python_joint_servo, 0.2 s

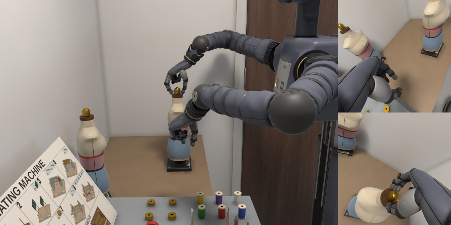R joints 108 61 -99 127 65 -81 78, 492 -236 356, -1 0 -100, 98 -17 0, 34, tips 14 22 124, 24 71 125, 6 71 125, -10 41 60, -22 40 55. L joints 84 59 -93 122 76 -46 36, 459 121 263, -15 -21 -97, -82 57 0, 10, tips 14 -29 124, 15 -65 126, 6 -44 74, -10 -40 66, -21 -39 60. Torso joints 716. Base. Camera 488 1152 680, 3 -96 -29, -100 -2 -3
right.servo_j([1.881, 1.066, -1.730, 2.214, 1.133, -1.422, 1.357])
right.gripper.move(0.034)
right.move_thumb(0.014, 0.022, 0.124)
right.move_index(0.024, 0.071, 0.125)
right.move_middle(0.006, 0.071, 0.125)
right.move_ring(-0.010, 0.041, 0.060)
right.move_little(-0.022, 0.040, 0.055)
left.servo_j([1.469, 1.038, -1.617, 2.131, 1.318, -0.810, 0.636])
left.gripper.move(0.010)
left.move_thumb(0.014, -0.029, 0.124)
left.move_index(0.015, -0.065, 0.126)
left.move_middle(0.006, -0.044, 0.074)
left.move_ring(-0.010, -0.040, 0.066)
left.move_little(-0.021, -0.039, 0.060)
torso.move(0.716)
base.move(0.000, 0.000, 0.000)

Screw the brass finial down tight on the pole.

right.servo_j([1.863, 1.184, -1.716, 2.171, 1.282, -1.146, 0.815])
right.move_thumb(0.015, 0.022, 0.124)
right.move_index(0.024, 0.071, 0.126)
right.move_ring(-0.010, 0.039, 0.064)
right.move_little(-0.022, 0.040, 0.058)
left.servo_j([1.468, 1.039, -1.618, 2.130, 1.318, -0.809, 0.635])
left.move_little(-0.022, -0.039, 0.059)
